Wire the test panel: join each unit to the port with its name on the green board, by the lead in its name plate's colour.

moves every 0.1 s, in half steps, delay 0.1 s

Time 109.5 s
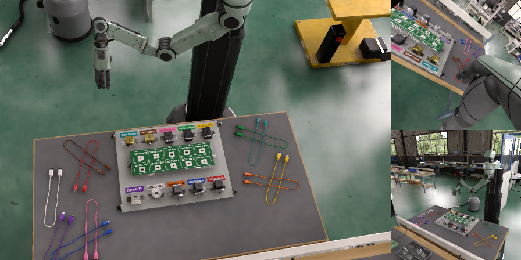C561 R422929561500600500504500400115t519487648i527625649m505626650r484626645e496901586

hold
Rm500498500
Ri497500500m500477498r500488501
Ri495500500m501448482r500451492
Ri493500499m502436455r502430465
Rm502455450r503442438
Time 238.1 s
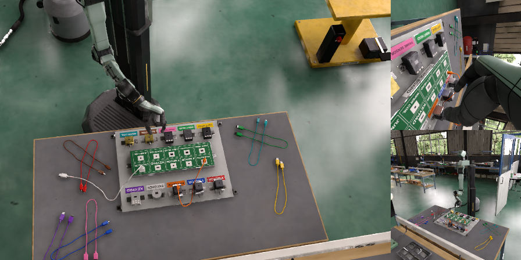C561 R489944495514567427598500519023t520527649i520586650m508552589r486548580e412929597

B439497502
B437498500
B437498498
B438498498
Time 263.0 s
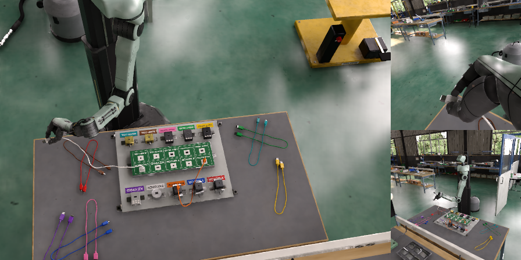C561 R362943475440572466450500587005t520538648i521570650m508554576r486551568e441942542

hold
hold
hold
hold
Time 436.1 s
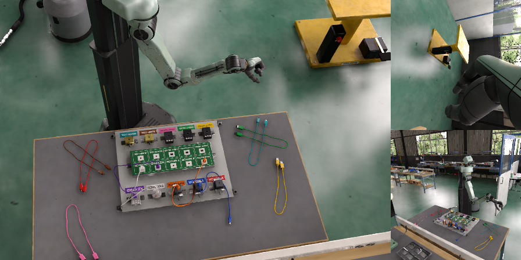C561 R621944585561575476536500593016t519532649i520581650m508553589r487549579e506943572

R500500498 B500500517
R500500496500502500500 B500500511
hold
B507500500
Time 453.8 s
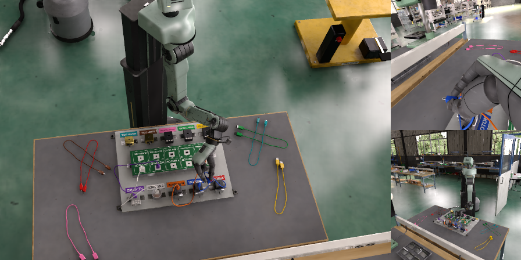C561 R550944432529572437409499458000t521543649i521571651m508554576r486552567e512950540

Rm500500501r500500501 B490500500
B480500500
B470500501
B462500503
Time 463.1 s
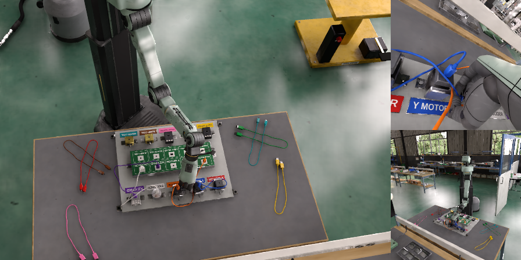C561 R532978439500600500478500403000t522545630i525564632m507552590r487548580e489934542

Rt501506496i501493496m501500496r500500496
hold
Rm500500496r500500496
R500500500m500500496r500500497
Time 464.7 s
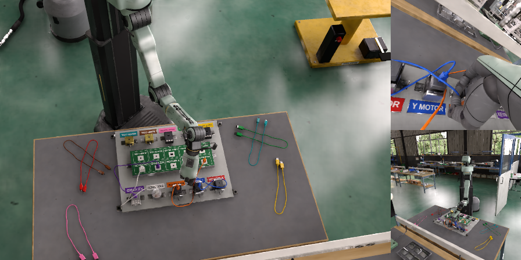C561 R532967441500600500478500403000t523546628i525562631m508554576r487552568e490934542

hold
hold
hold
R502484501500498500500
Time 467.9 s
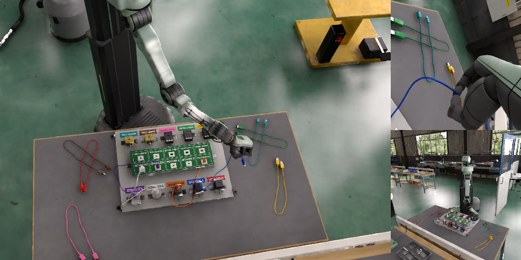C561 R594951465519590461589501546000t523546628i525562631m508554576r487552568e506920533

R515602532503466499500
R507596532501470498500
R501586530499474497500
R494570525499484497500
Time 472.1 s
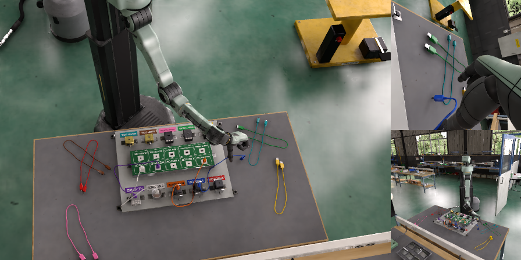C561 R594964479533588467570500571077t521491649i519622649m508552589r487548580e502926537

Ri500503499
hold
hold
hold
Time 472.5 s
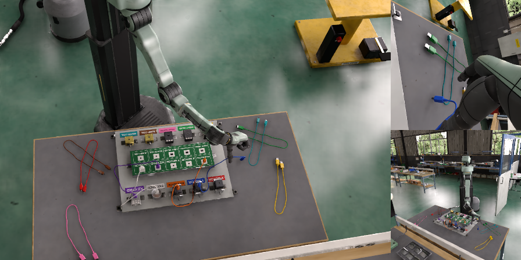C561 R594964479533588467570500571080t520488648i520622649m508552589r487548580e502926537

hold
hold
hold
hold
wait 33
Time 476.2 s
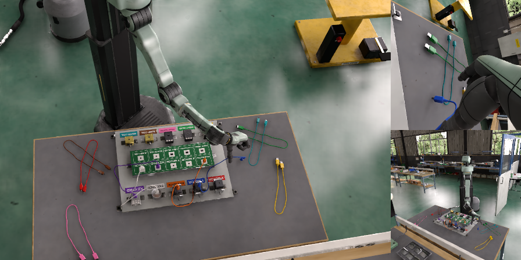C561 R594964479533588467570500571081t520487648i520624649m508552589r487548580e502926537

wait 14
R502506501t500506501i500498501
R504514501500498500500t500510501i500494501
R506516502t500512501i500491501
R506516502500498500500t500511500i500490500
R504516501t500510500i500491500
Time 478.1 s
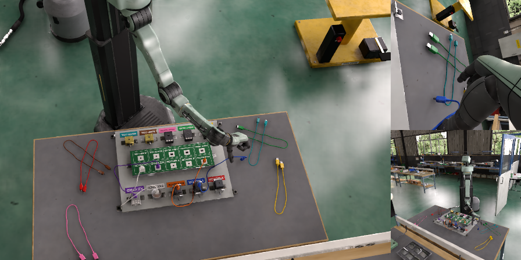C561 R595967479533588467569500572068t520497649i520617650m508552589r487548580e503925537

R504516501500498500500t500510500i500490500
R504516501t500511500i500490500
R504516501500498500500t500511500i500489500
R503516503t500510500i500490500
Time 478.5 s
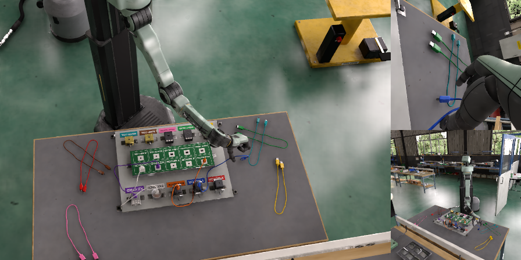C561 R596970479534588468568500573048t520510649i520604650m508552589r487548580e503925537

R504514501500498500500t500510500i500490500
R504516501t500509500i500489500
R504516501501498498500t500509500i500489500
R503516503t500505500i500497500
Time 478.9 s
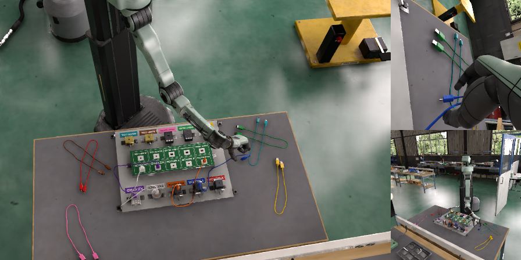C561 R596974479534589468567500574029t520523649i520590650m508552589r487548580e504924537

R504514501498498499500t500503499i500496499r500500499
Rt500499500i500498500r500501500
R502502501t500502500i500496500r500500501
Rt500503500i500497500r500500501
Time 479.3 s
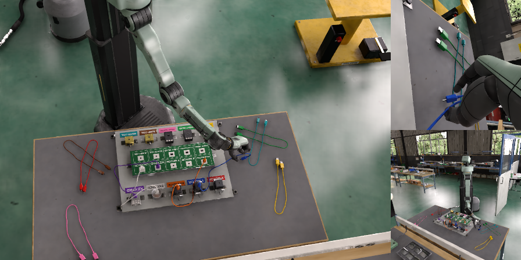C561 R597977480535588469566500575021t520528648i520584650m508552589r487549579e504924537

Rt500501500i500498500
Rt500505499i500495499m500500499r500500498
Rt500501500i500499500m500500501r500500499
R500500500499496502500t500504500i500497500m500500501
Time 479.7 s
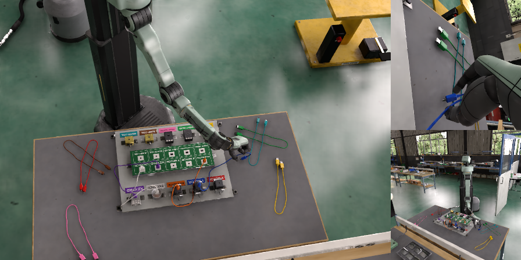C561 R597977480535588468566500575017t520530648i520581650m508552589r487549580e504924537

R504504501493488508500t500499500i500501500r500500501
R510504503487482513500t500504499i500495499m500500498r500500499
R511506506485480514500t500501500i500499500m500501500r500500501
R510506503484480516500
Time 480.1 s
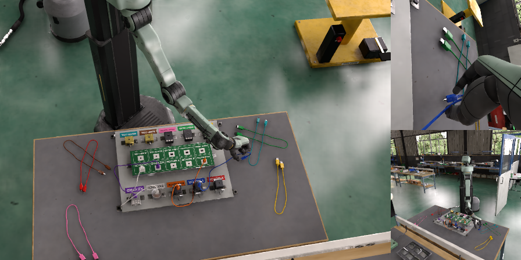C561 R598978480533588467560507580014t520532648i521579650m508552589r487549579e507921536

R510506503486480517500t500504500i500497500m500500499r500500499
R508504502487480515500t500499500i500501500m500500501r500499500
R509506505487480515500t499500500i500499500r500499500
R508504502487482513500i500501501r500500501
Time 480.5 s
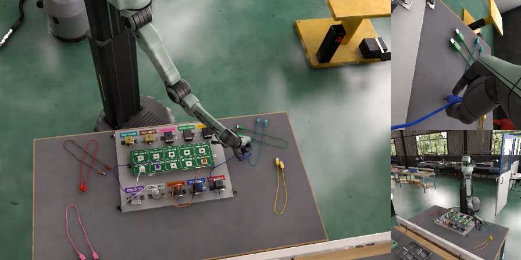C561 R600979480529588462545523586010t520535648i521577650m508552588r487548579e513916535

R504502501
R502500501499498502500
hold
hold
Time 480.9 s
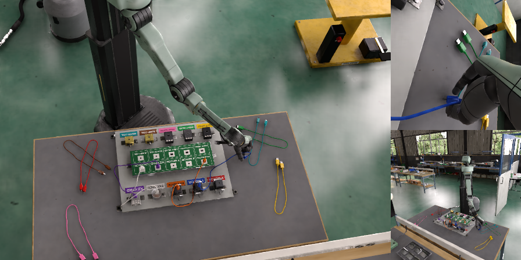C561 R601980481527587459536530588012t519534648i521578651m508553590r487548580e517913534

hold
R501500503
R505500504
hold
hold
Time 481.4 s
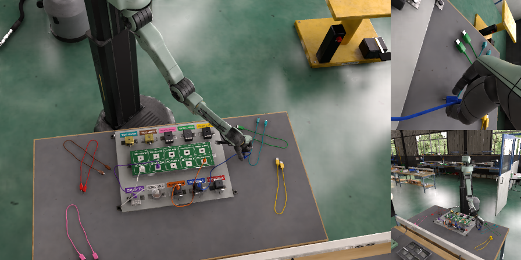C561 R601980481527587459536530588012t519534648i521578651m508553590r487548580e517913534

hold
Rt500502501i500494500
Rt500504501i500493500
Rt500505500i501493499
Rt500506500i501492500
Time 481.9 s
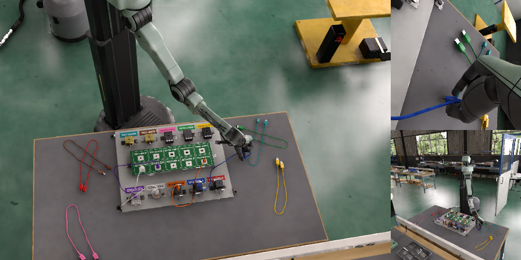C561 R602980481527587459536530588008t519536649i521574651m508553590r487548580e517913534

Rt500506500i501494500
Rt500505500i501494500
Rt500506500i501493499
Rt500506500i501494499
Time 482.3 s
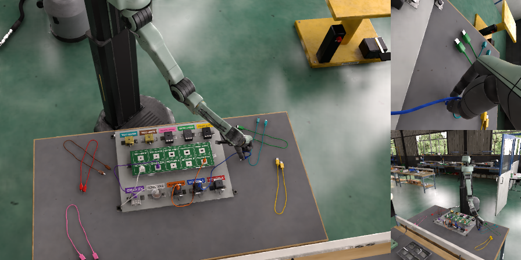C561 R602980481527587459536530588000t519543649i522566651m508553590r487548580e517913534

Rt500506500i501494499
hold
Rt500506498i500496499m500500499r500500499
Rt501508497i501495498m500499496r500500496
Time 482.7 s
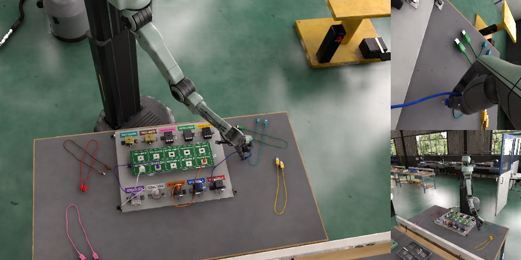C561 R602980481527587459536530588000t519547650i523560649m508553590r487548580e517913534

hold
Rm500500496r500500496
Rm500500496r500500497
Rt502506498m500500496r500500497
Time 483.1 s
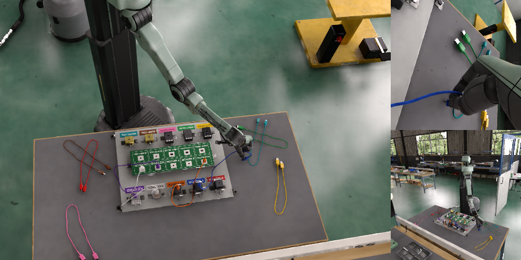C561 R602980481527587459536530588000t518549648i523560649m508552586r487548576e517913534

Ri500494498m500500496r500501497
Rm500500497
Rt503504499i500497499m500500499r500501500
Rt503495500i499507501m500500504r500500504
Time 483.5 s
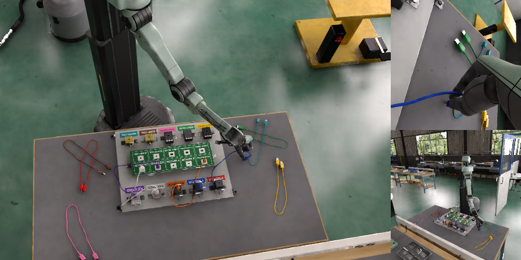C561 R602980481527587459536530588000t517548648i523561650m508553581r487549572e517913534

Rt503487500i498516500m500500507r500499507
Rt503486500i498517500m500500507r500499506
Rm500500503
Rt500495500i499506500m500500502
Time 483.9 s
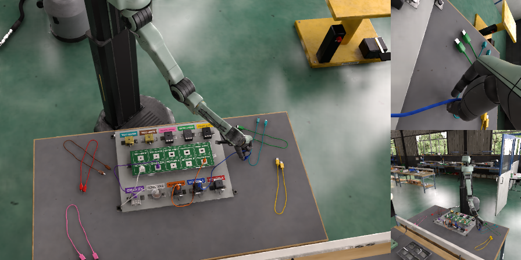C561 R602980481527587459536530588007t520537649i521574650m508552588r487548578e517913534

Rr500500501
hold
hold
hold
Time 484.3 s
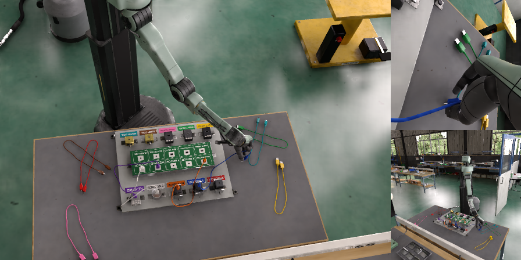C561 R602980481527587459536530588014t520533649i520579650m508552590r487548580e517913534

R501500496501488503500
R502500494503476505500
R502498494504476506500
R501498496505480504500
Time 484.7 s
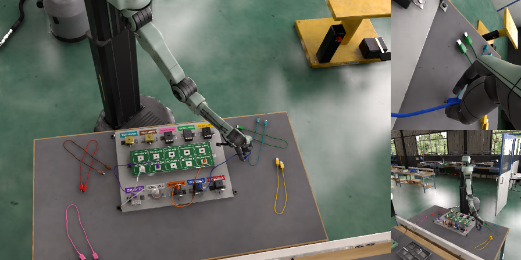C561 R602980481528588462530530591014t520533649i520580650m508552590r487548580e520907531

R501498496503482503500
R501498498503486503500
R500498500501492503500e528420473
Re518452485
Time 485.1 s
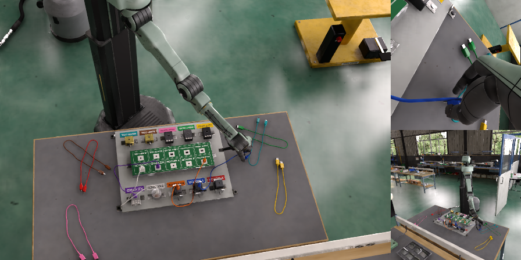C561 R602980480531590469514528595014t520533649i520580650m508552590r487548580e526891524

R497500501500498500500
hold
R500498500
hold
